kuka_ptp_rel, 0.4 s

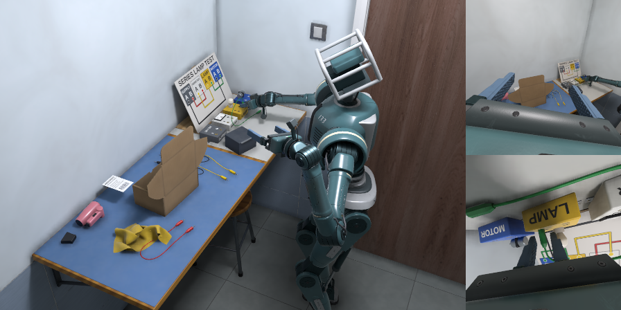R joints -2 57 0 73 13 -26 -127, 492 -684 64, 72 -51 -47, 58 82 0, 28. L joints 13 64 53 120 -59 75 -22, 328 338 550, 68 -73 -7, -72 -65 -25, 110. Torso joints 444. Base. Camera 267 1760 1460, 10 -81 -58, -99 -12 0

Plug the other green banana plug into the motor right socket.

R: PTP_REL {A1 -2.09, A2 0.09, A3 1.75, A4 2.19, A5 -0.68, A6 -1.19, A7 0.92}
R: GRIP(28.1)
L: PTP_REL {A1 0.00, A2 -0.09, A3 0.19, A4 -0.05, A5 0.05, A6 0.17, A7 -0.01}
